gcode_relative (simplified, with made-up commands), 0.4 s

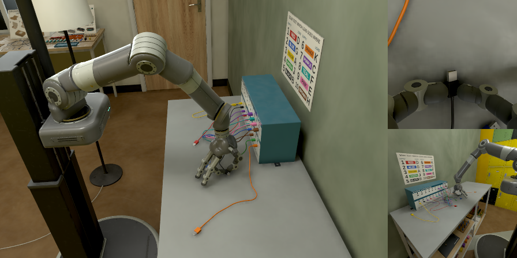R 638 -40 12, 8 -16 -98, -94 -35 -2, 10, tips 0 -18 157, 30 117 163, 0 16 160, -30 118 162. Base. Camera 510 -1015 893, 0 83 -55, 100 -4 -5

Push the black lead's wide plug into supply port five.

G91 G1 X-0.2 Y0.2 Z5.5 A0.0 B0.0 C0.0 S0.0
M100 (index) 0.0 -9.7 6.4
M100 (ring) 0.0 -8.9 5.7
